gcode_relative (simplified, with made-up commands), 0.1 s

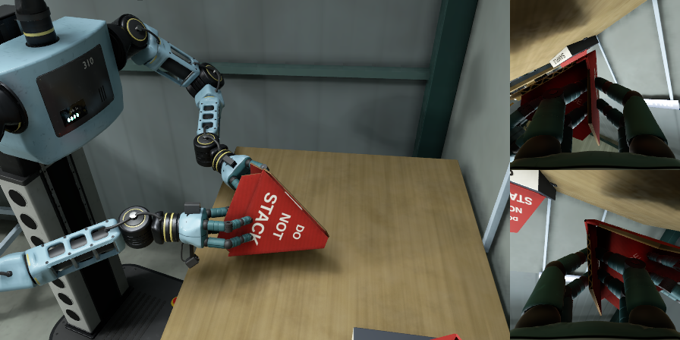R 547 -76 129, 91 42 -7, -42 86 -30, 0, tips 19 -7 130, 19 6 130, -19 9 131, -19 -4 129. L 542 49 124, 91 -40 -6, 39 80 46, 0, tips 19 4 130, 19 -8 130, -19 -5 131, -19 8 131. Base. Camera 863 -663 761, -35 72 -59, 91 41 -5

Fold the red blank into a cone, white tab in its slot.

T2 G91 G1 X-0.3 Y0.0 Z0.2
